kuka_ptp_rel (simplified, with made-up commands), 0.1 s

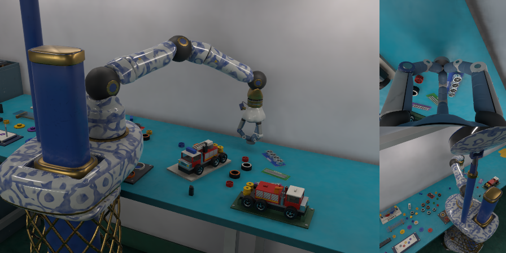R joints 22 74 -49 63 54 64 4, 482 -424 44, 0 0 -100, 26 -96 0, 6, tips 0 -11 133, 10 6 133, -9 5 132. Torso joints 586. Base. Camera -1096 -694 757, 87 30 -39, 33 -94 2

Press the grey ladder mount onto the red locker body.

PTP_REL {A1 0.33, A2 -2.92, A3 -0.43, A4 2.84, A5 -1.11, A6 0.27, A7 -3.04}
GRIP(0.0)
SET_thumb({thumb_x 0.0, thumb_y 1.0, thumb_z 0.0})
SET_index({index_x -1.0, index_y -1.0, index_z -1.0})
SET_middle({middle_x 2.0, middle_y 0.0, middle_z -1.0})
